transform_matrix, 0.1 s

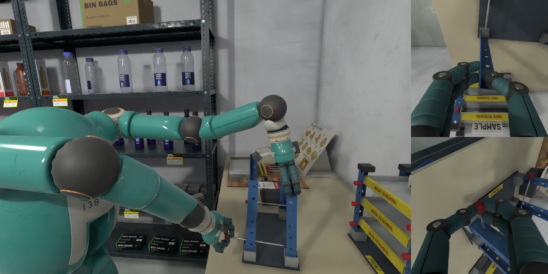R 491 133 70, 26 66 -71, 6 72 69, 5, tips 0 -11 144, 12 13 147, -12 9 146. L 678 131 253, 25 1 -97, -8 100 -1, 0, tips 0 7 144, 12 -5 146, -12 -6 146. Base. Camera 624 -502 539, -29 93 -21, 96 29 -3
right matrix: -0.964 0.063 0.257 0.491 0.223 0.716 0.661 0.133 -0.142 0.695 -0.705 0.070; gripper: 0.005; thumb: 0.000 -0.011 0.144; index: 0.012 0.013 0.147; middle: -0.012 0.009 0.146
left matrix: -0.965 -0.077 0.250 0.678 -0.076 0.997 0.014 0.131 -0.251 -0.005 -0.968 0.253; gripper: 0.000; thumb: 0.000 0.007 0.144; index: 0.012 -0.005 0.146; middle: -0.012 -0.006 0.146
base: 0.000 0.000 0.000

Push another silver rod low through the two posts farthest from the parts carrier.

right matrix: -0.961 0.063 0.269 0.504 0.231 0.718 0.657 0.133 -0.152 0.694 -0.704 0.071; gripper: 0.000; thumb: 0.000 0.008 0.134; index: 0.012 -0.007 0.138; middle: -0.012 0.000 0.142
left matrix: -0.969 -0.079 0.233 0.675 -0.077 0.997 0.017 0.132 -0.234 -0.002 -0.972 0.245; thumb: 0.000 -0.015 0.130; index: 0.012 0.014 0.136; middle: -0.012 0.014 0.135
